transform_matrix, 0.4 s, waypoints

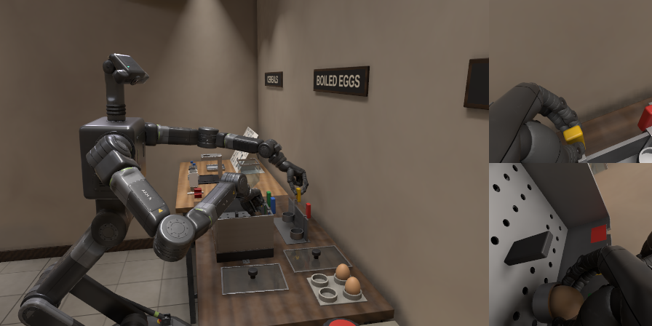R 496 -85 859, 46 0 -89, 17 98 9, 36, tips 14 19 125, 24 71 125, 6 70 126, -10 43 56, -22 42 50. L 693 37 902, 0 -47 -88, -100 1 0, 9, tips 15 -34 125, 23 -59 125, 7 -58 126, -10 -40 61, -21 -40 55. Base. Camera 289 -1274 1368, 13 96 -24, 99 -14 -2
right matrix: -0.872 0.171 0.459 0.496 0.194 0.981 0.005 -0.085 -0.449 0.093 -0.889 0.859; gripper: 0.036; thumb: 0.014 0.019 0.125; index: 0.024 0.071 0.125; middle: 0.006 0.070 0.126; ring: -0.010 0.043 0.056; little: -0.022 0.042 0.050
left matrix: -0.004 -1.000 -0.004 0.693 -0.885 0.005 -0.466 0.037 0.466 0.002 -0.885 0.902; gripper: 0.009; thumb: 0.015 -0.034 0.125; index: 0.023 -0.059 0.125; middle: 0.007 -0.058 0.126; ring: -0.010 -0.040 0.061; little: -0.021 -0.040 0.055
base: 0.000 0.000 0.000

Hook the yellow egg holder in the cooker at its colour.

right matrix: -0.872 0.171 0.458 0.492 0.194 0.981 0.004 -0.090 -0.449 0.093 -0.889 0.890; gripper: 0.045; thumb: 0.014 0.016 0.125; index: 0.024 0.076 0.125; middle: 0.006 0.076 0.126; ring: -0.010 0.043 0.058; little: -0.021 0.041 0.051
left matrix: -0.004 -1.000 -0.006 0.649 -0.885 0.006 -0.465 0.031 0.465 0.004 -0.885 0.954; gripper: 0.000; thumb: 0.016 -0.046 0.121; index: 0.023 -0.054 0.124; middle: 0.006 -0.050 0.122; ring: -0.010 -0.040 0.058; little: -0.021 -0.040 0.053
